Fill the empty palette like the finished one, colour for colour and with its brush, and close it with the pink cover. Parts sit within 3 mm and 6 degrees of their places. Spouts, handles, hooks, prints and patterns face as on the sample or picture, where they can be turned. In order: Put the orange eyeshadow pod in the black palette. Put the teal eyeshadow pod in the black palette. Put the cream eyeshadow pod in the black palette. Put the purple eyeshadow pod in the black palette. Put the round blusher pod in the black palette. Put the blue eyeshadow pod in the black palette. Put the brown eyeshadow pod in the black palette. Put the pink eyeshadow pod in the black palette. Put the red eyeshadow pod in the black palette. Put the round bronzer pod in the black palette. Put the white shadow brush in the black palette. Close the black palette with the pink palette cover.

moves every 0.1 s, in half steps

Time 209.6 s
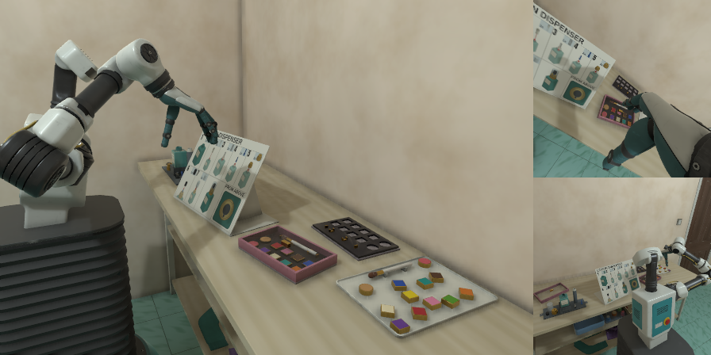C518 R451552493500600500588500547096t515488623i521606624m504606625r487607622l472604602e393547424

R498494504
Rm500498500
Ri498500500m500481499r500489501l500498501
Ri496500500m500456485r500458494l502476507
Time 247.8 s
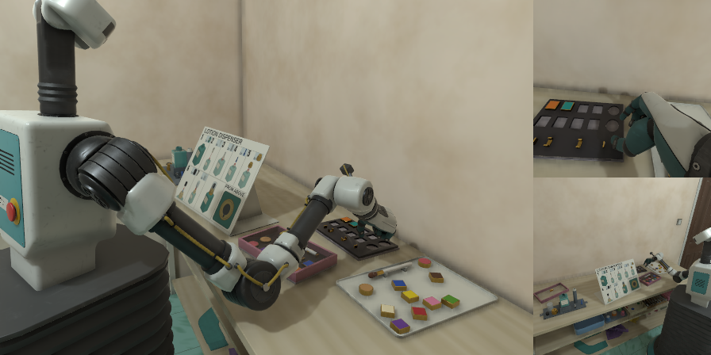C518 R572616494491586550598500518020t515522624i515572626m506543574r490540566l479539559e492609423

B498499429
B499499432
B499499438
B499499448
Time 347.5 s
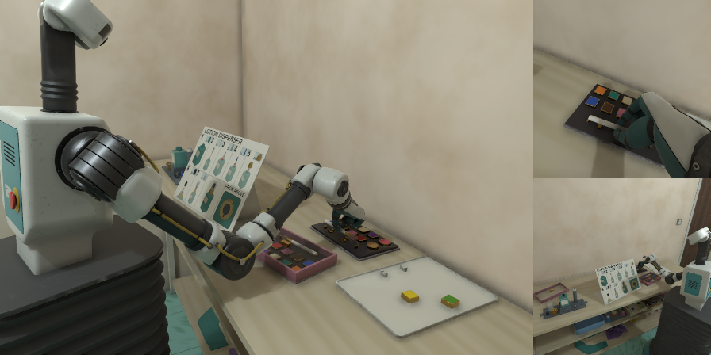C518 R554622520482593533588500547000t515536624i516555625m507546562r490543556l478542551e478607451

hold
hold
hold
hold
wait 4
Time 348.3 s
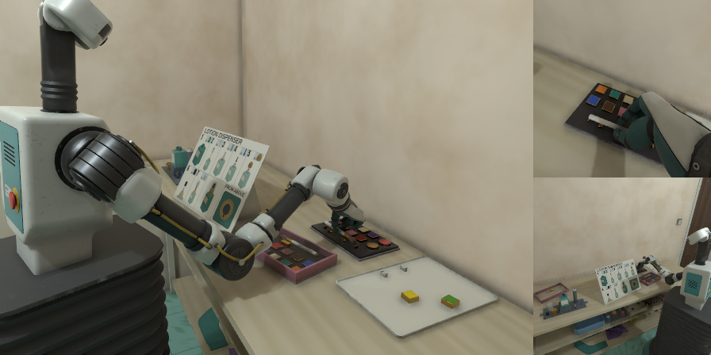C518 R553623520482593533588500547000t515536624i516555625m507546562r490543556l478542551e478608451

R500502500
R500508498498502498500
R500512498
R498510500
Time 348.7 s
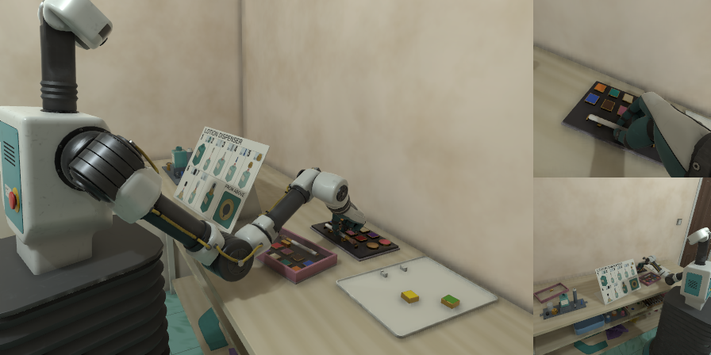C518 R554625520483593533589500546000t515536624i516555625m507546562r490543556l478542551e477608451

R498508500
R498506500
R498504500
hold
hold
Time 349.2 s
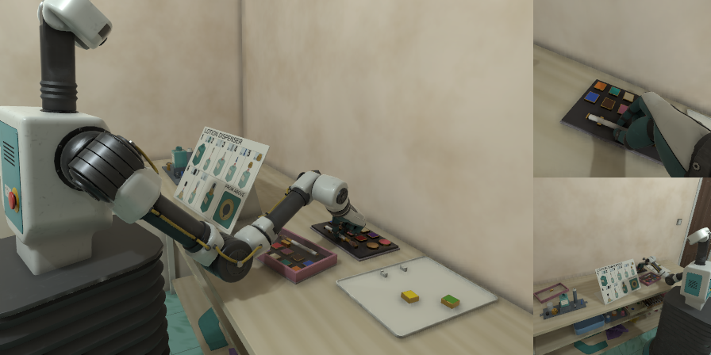C518 R554627520483593533589499546000t515535624i516556625m507546562r490543556l478542551e477609451

Rt501507498i501494498
Rt499500500i500499500
Rt500498500i500502500
Rt500496500i499504500
Rt500493500i499509500m500500502r500499502l500499501
Rt500492500i499509500m500497504r501496503l501498505
Rt499492500m500498508r500499505l500499504
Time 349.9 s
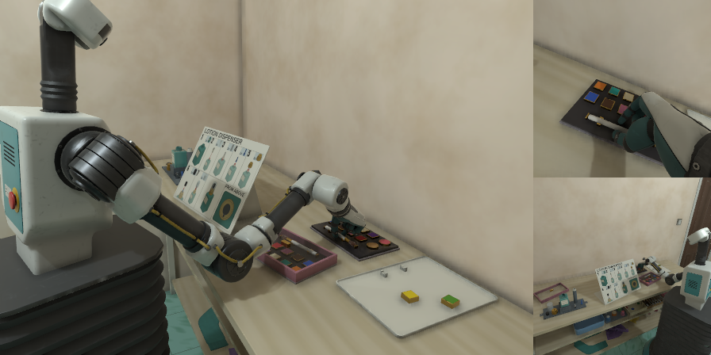C518 R554627520483593533589499546008t516531624i515563625m507545564r490542557l478541552e477609451

Rt499493500i500502500m500499504r500499504l501498504
Rt499494500m500500503r500500506l501499505
Rt499497500i500501500m499500506r500499506
Rt500506499i501496499m499500505r500500504
